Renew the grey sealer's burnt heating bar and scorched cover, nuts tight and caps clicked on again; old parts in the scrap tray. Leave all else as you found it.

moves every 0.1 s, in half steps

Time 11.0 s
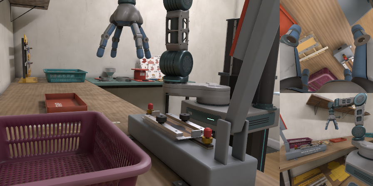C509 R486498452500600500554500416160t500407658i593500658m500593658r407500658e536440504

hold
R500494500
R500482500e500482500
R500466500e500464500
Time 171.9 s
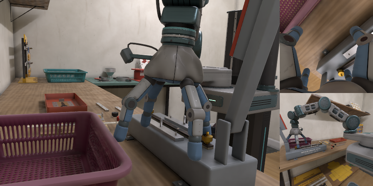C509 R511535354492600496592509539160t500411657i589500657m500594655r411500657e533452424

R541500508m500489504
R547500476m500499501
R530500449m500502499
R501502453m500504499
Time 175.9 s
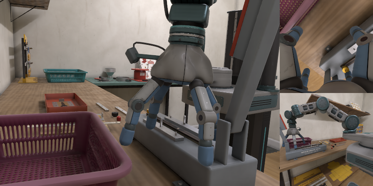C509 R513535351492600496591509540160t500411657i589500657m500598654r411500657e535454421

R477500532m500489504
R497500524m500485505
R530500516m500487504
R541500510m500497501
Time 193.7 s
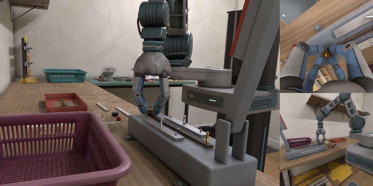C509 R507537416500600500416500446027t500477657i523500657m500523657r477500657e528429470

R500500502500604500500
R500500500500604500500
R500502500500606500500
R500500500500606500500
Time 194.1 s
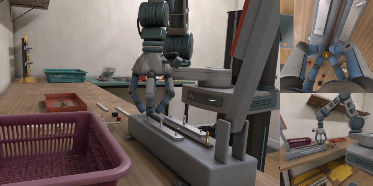C509 R507537416500600500401500512027t500477657i523500657m500523657r477500657e528428470

R500500500500604500500
R500500500500604500500
R500500500500604500500
R500500500500604500500e500500502
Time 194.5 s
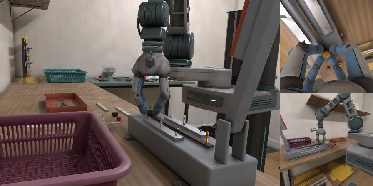C509 R507537416500600500446500584027t500477657i523500657m500523657r477500657e528427469

R500500500500606500500
R500500502500598500500
R502500498500560500500
R500500500500522500500
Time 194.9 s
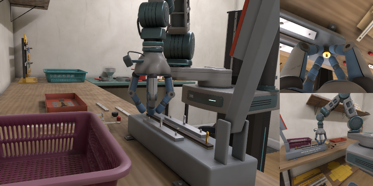C509 R507537416500600500499500600027t500477657i523500657m500523657r477500657e529427469

hold
R500500500
Rt500504500i496500500m500496500r505500500
R500498500500496500500
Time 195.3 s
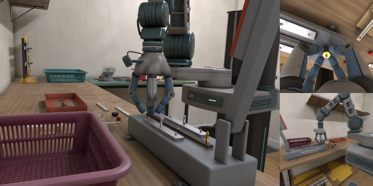C509 R507537416501600500499500600023t500479657i522500657m500521657r479500658e529427469

R500500500500490500500t500504500i496500500m500496500r505500500
R500500500500484500500t500504500i496500500m500495500r505500500
R500500500500474500500t500504500i496500500r505500500
R500500500500444502500t500504500i496500500m500495500r505500500
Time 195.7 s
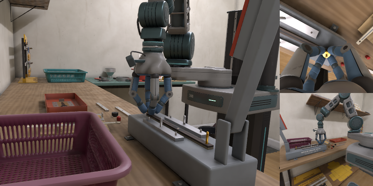C509 R507537416500600500482500598016t500483658i518500658m500518658r483500658e529427469

R500500500500412502500t500501499i498500499m500497499r504500498
R500500500500396500500t500506497i491500495m500490495r510500494
R498500500500394500500t500510494i484500491m500483490r517500490
R500500500500394500500t500511494i482500490m500482489r518500489
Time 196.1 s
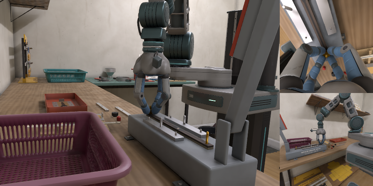C509 R507537416500600500419500559013t500484657i517500657m500516657r484500657e528427469

R500500500500394500500i484500491m500483490r518500490
R500498500500394500500
R500498500500394500500
R500498500500394500500
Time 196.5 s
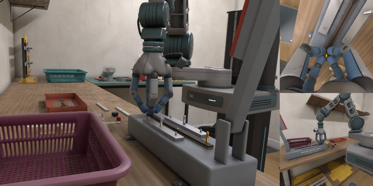C509 R507537416500600500401500484013t500484656i516500657m500516657r484500657e528428470

R500498500500394500500
R500498500500394500500e497506507
R500498500500394500500
R500498500500394500500
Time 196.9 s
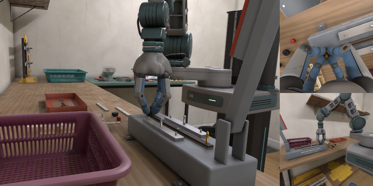C509 R507537416500600500442500418013t500484656i516500657m500516657r484500657e527429471

R500498500500394500500
R500498500500394500500
R500498500500394500500
R500498500500394500500
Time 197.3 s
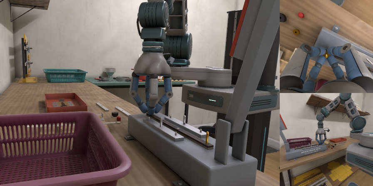C509 R507537416500600500518500402013t500484656i516500657m500516657r484500657e527429471

R500500500500394500500
R502500500500394500500
R502498500500394500500
R500498500500394500500
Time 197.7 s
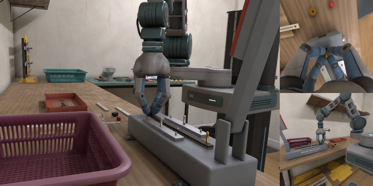C509 R507537416501600500577499436013t500484656i516500657m500516657r484500657e527430471

R500500500500394502500
R502500500500394502500
R500498500500394500500e499506506
R500500500500394500500
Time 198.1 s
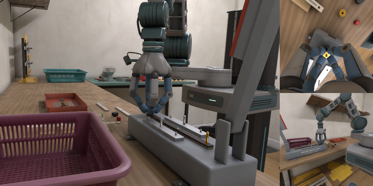C509 R507537416500600500598500519013t500484656i516500657m500516657r484500657e527430472

R500500500500394500500
R500500500500394500500
R500498500500402500500
R500498502500438500500
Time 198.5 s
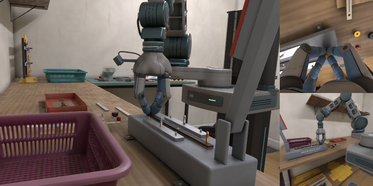C509 R507537416500600500565500576013t500484656i516500657m500516657r484500657e527431472

R500500500500476500500
Rt500508496i486500493m500486492r515500492
Rt500506497i489500495m500488494r512500494
R500500500500502500500t500505498i492500496m500491496r509500496
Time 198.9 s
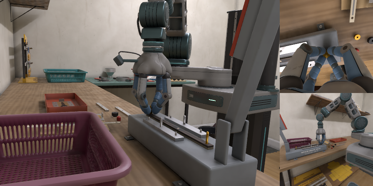C509 R507537416500600500556500583013t500484656i517500657m500516657r484500657e527431472

R500500500500506500500t500502500i497500499m500497499r503500499
R500500500500510500500t500499500i501500500m500501500r499500500
R500500500500520500500t500497500i503500500m500503500r497500500
R500500500500536500500t500495499i504500499m500504499r496500499
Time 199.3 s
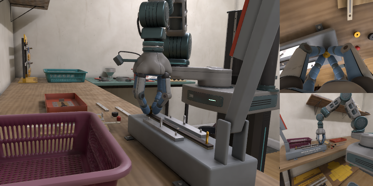C509 R507537416500600500566500575018t500481657i519500657m500519657r482500658e527431472

R500500500500568500500
R500500500500596500500t500498500i502500500m500503500r496500500
R500500500500608500500t500498501i502500501
R500500502500612500500i502500501m500502501e499502504
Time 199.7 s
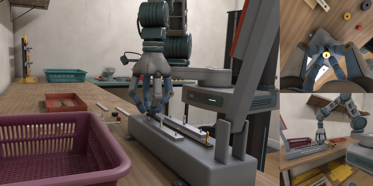C509 R507537416500600500599500515025t500478657i522500657m500522657r478500657e527430471

R500500500500612500500
R500500500500612500500r499500500
R500500498500612500500m500501500
R500500500500612500500
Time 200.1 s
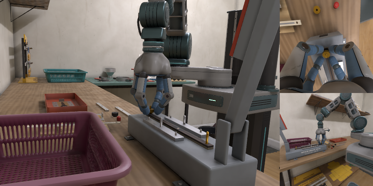C509 R507537416500600500577500436027t500477657i523500657m500523657r477500657e527430472

R500500502500612500500t500499500
R500500500500612500500
R500500500500612500500
R500500500500612498500
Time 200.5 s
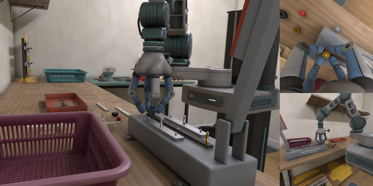C509 R507537416500600500504500400028t500476657i523500657m500523657r477500657e528429471

R500500500500612498500e498502502
R500500500500610500500
R500498502500610500500
R500500500500612500500
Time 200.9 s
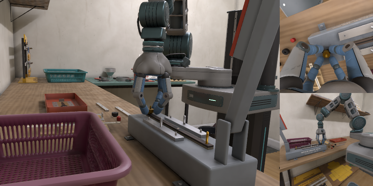C509 R507537416500600500429500430028t500476657i523500657m500523657r477500657e527429471

R500500500500612500500
R500500500500612500500
R500500500500612500500
R500500500500612500500
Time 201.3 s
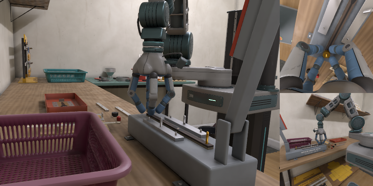C509 R507537416500600500400500506028t500476657i523500657m500523657r477500657e528428470

R500498500500612500500
R500500500500612500500e500500502
R500500500500612500500
R500500500500612500500
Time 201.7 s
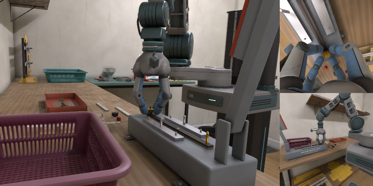C509 R507537416500600500430500571028t500476657i523500657m500523657r477500657e528428469

R500500500500612500500
R500500500500604500500
R500500500500564500500
R500500500500522500500
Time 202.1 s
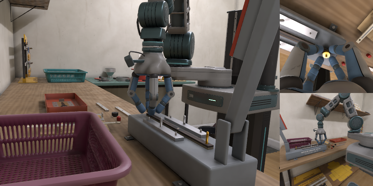C509 R507537416501600500493500600028t500476657i523500657m500523657r477500657e528427468

hold
hold
R500500500500496502500t500505500i496500500m500495500r505500500
R500500500500492502500
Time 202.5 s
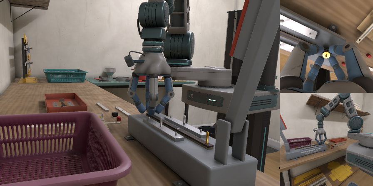C509 R507537416500600500492500600024t500479657i521500657m500521657r479500657e529427469

R500500500500484500500t500505500i495500500m500495500
R500500500500474500500t500505500i495500500m500495500r505500500
R500500500500444500500t500505500i495500500m500495500r505500500
R500498500500412500500t500501500i495500500m500499500r501500500
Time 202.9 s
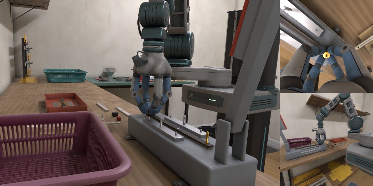C509 R507537416500600500460500592015t500483658i517500658m500518658r483500658e529427469

R500500500500398500500t500504498i494500497m500493497r506500497
R500500500500396500500t500508495i487500492m500486492r513500492
R500500500500396500500t500512493i482500489m500481489r519500489
R500500500500394500500i483500490r518500490
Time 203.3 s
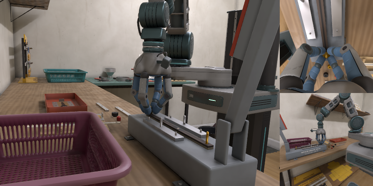C509 R507537416500600500407500537013t500484657i516500657m500516657r484500657e528427469

R500498500500394500500e497508507
R500498500500396500500t500510495r517500491
R500498500500396500500
R500498500500396500500
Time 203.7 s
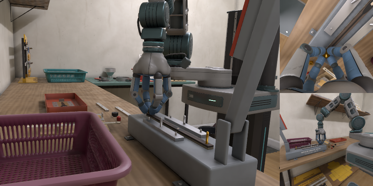C509 R507537416500600500405500470013t500484657i516500657m500516657r484500657e528429470

R500498500500394500500
R500498500500394500500
R500498500500396500500
R500498500500396500500
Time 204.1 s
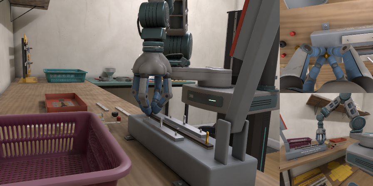C509 R507537416500600500462500407013t500484657i516500657m500516657r484500657e527429471

R500498500500394500500
R500498500500394500500
R500498500500396500500
R500498500500396500500
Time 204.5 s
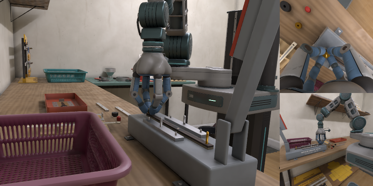C509 R507537416500600500539500408013t500484657i516500657m500516657r484500657e527429471

R500498500500396500500
R500498500500394502500
R500498500500394502500
R500498500500396500500
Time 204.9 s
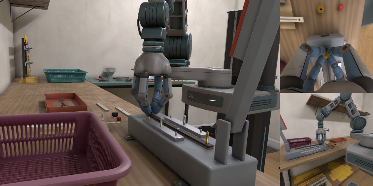C509 R507537416500600500589500454013t500484657i516500657m500516657r484500657e527430471

R500500500500396500500e497508504
R500500500500396500500
R500498500500394500500
R500500500500394500500
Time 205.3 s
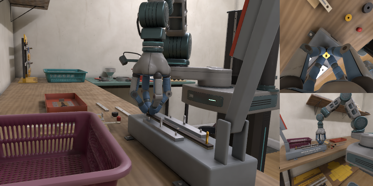C509 R507537416500600500592500539013t500484657i516500657m500516657r484500657e527431472

R500498500500396500500
R500498500500402500500
R500500500500438500500
hold
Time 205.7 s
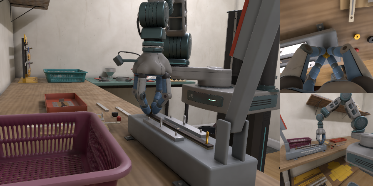C509 R507537416500600500557500582013t500484657i516500657m500516657r484500657e527431472

hold
hold
R500498500500504500500t500505498i491500496m500491496r509500496
R500498500500510500500t500501500i501500500m500501500r501500500
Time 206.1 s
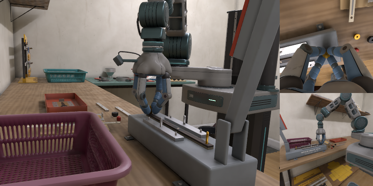C509 R507537416500600500558500582013t500484657i516500657m500516657r484500657e527431472

R500500500500520500500t500498500i502500500m500502500r498500500
R500500500500536500500t500496500i504500500m500504500r496500500
R500500500500568500500t500495499i504500499m500504499r495500499
R502500500500594500500t500497500
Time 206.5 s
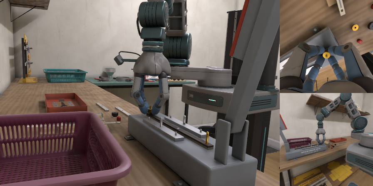C509 R507537416500600500585500553022t500479657i520500657m500521657r479500657e527430472

R502500500500606500500t500498500i503500500m500503500r497500500
R500500500500610500500t500498501e500502502
R498500500500610500500i502500501
R500500502500610500500
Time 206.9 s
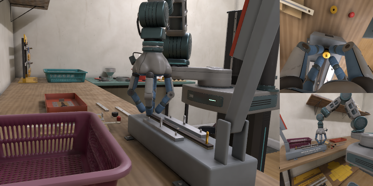C509 R507537416500600500597500475026t500477657i523500657m500523657r477500657e527430472

R500500500500610500500
R500498498500612500500
R500498500500610500500
R500500500500610500500
